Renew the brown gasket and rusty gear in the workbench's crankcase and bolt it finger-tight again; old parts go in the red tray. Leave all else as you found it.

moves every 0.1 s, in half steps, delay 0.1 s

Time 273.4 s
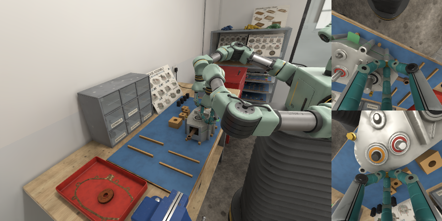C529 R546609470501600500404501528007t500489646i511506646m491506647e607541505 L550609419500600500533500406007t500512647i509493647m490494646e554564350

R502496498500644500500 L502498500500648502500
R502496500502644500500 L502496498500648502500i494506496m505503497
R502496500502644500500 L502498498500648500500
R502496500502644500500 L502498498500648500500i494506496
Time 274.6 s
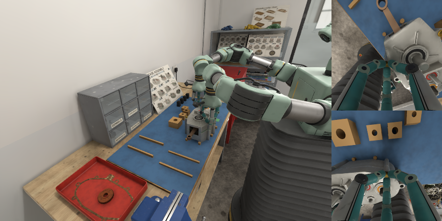C529 R546609470500600500595500532007t500488647i510506646m490506647e607543506 L550609419500600500425500566006t500512647i509494647m490495646e557549349

R502496500500644500500 L502498500502648500500
R502496500500644500500 L502498500500648500500
R502498500500644500500 L502496500500648500500
R502498500500644500500 L502496500500648500500
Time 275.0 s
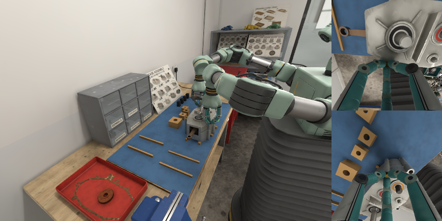C529 R546609470500600500586500449007t500489646i510506646m490506647e606545507 L550609419500600500502500600006t500512647i509494647m491494646e558545349

R502498500500644500500 L502498500500648500500
R504496500502644500500 L502498500500648500500
R504496500500644498500m505495497 L504498500502648500500
R504496500500644498500 L504496500502648500500
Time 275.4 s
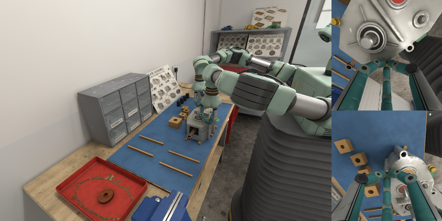C529 R546609470500600500518500402007t500489646i511506646m491506647e606546507 L550609419500600500578500562006t500512647i509494647m491494646e559542350

R502498500500644500500 L504496500500650500500
R504496500500644500500 L504496500500650500500
R504496500500644500500 L504498500500650500500
R504496500500638500500 L504498498500640500500
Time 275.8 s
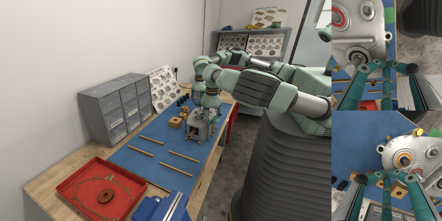C529 R546609470500600500438500421007t500489646i511506646m491505647e606548508 L550609419500600500598500479006t500512647i509494647m491494646e560540350

R502498498500598500500 L504498498500600500500
R502498498500552500500 Lt500495498i495507497
L502496498500516500500
hold
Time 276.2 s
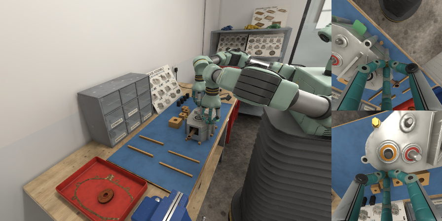C529 R546609470500600499404500473007t500489646i511506646m491505647e606550509 L550609419500600500565500424006t500512647i509494647m491494646e560539350

hold
R504496498500492500500t500503498i496499498m504497498 L504498500500492500500t500497498i496504497m503502498
R504496498500478500500t500501499i499499499m501499499 L504498500500476500500t500499499i499501499m501501499
R504496498500438500500t500499500i501500500m499500500 L504498498500438500500t500501500i501500500m499500500
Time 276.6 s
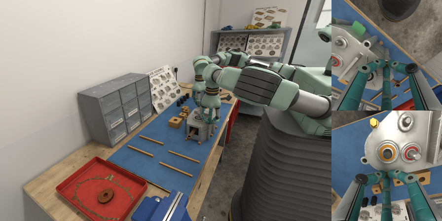C529 R546609470500600499403500474007t500489646i511506646m491505647e606550509 L550609419500600500565500424006t500512647i510495648m491494646e560539350

R502498500500400500500t500498500i502501500m498501500 L502498498500398500500t500502500i502499500m498499500
R502498500500370502500t500496500i503502500m497502500 L502498498500368500500t500503500i503498500m497498500
R502498500500360502500t500495500i504502500m497503500 L502498500500356500500t500505500i504498500m496498500
R504498498500358502500i504502500m495503500 L502498500500354500500t500505500i506496499m494497500e492522502
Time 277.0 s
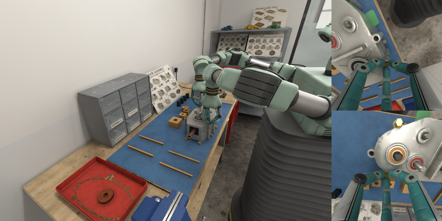C529 R546609470500600499427500432011t500486646i512507646m489506647e606549508 L550609419500600500593500464011t500514647i512494648m489493646e560540350

R502496498500358500500t500497500 L502498500500354500500i504497499m496498500
R502496498500358500500 L502498498500354500500i502498499
R502498500500356500500m499501500 L502498498500352500500
R504498500500356502500 L502496498500352500500
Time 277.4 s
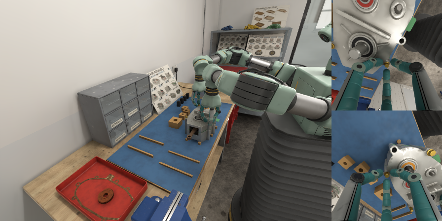C529 R546609470500600499502499400020t500482646i516509646m484509647e606547507 L550609420500600500588500547021t500519647i516490647m484490646e559543350

R504498500500356502500 L504496498500354500500
R504496500500358502500 L502496498500354500500i500501500
R502496500500358500500 L504498498498354500500
R502498498500358500500 L502498500498354500500
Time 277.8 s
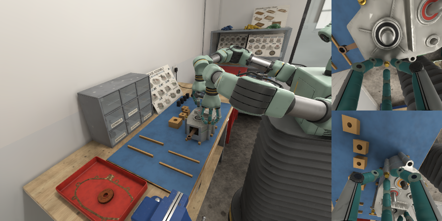C529 R546609470500600500576500435021t500482646i516509646m484509647e607545507 L550609419500600500521500598021t500519647i516490647m484490646e558545349

R502498498500358500500 L502498500500354500500
R502498500500358502500 L502498500500354500500
R504496500500356502500 L502498498500354500500
R504496498500356500500 L504498500500354500500
